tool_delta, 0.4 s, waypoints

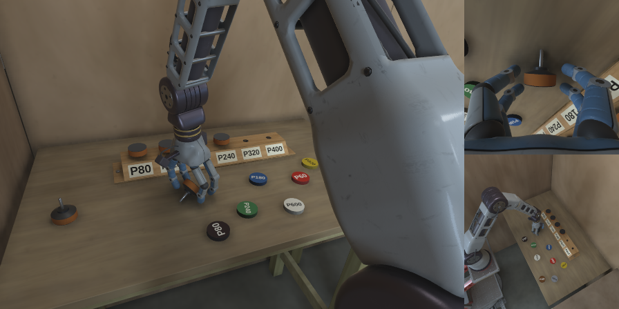R -70 443 592, 6 100 8, -79 0 62, 65, tips 19 -41 147, 18 40 147, -18 41 147, -18 -40 147. Camera 465, 3 50 86, 100 -6 0

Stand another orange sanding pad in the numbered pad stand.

R490502502499547499501t500500500i500501500m500501500r500499500
